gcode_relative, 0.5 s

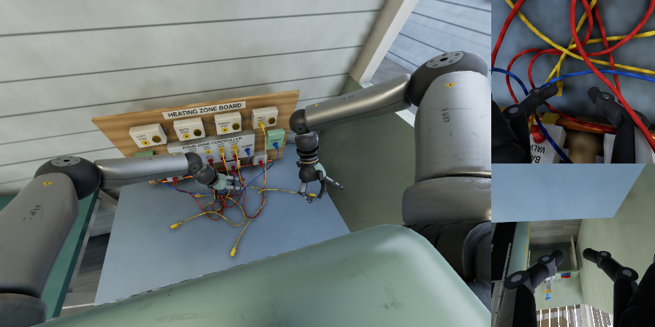R 328 -347 186, -57 -14 -81, 13 -99 8, 25, tips 0 -22 145, 23 102 129, 0 21 146, -23 103 129. L 544 -8 37, 23 -25 -94, 24 95 -19, 39, tips 0 29 144, 23 -102 129, 0 -28 146, -23 -103 129. Base. Camera 127 -19 775, 58 -14 -80, -24 -97 0

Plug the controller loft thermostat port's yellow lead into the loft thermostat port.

T1 G91 G1 X0.0 Y0.0 Z0.0 A0.0 B0.0 C0.0 S24.9
T2 G91 G1 X1.4 Y5.1 Z-0.1 A2.4 B-0.1 C1.7 S66.7
T2 M100 (thumb) 0.0 12.1 0.1
T2 M100 (middle) 0.0 -11.2 -0.2
T2 M100 (ring) 0.0 0.1 1.1
